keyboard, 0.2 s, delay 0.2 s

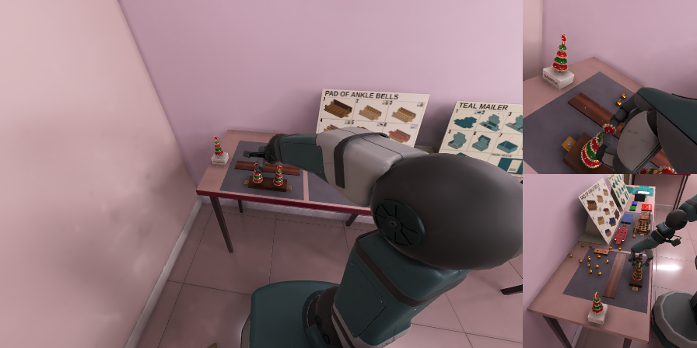R -14 486 508, -29 96 2, 5 -1 100, 0, tips 18 35 106, 19 53 108, 7 44 65. Base. Camera 579, 0 72 70, 100 0 0

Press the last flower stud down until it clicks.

> i3 e1 j2
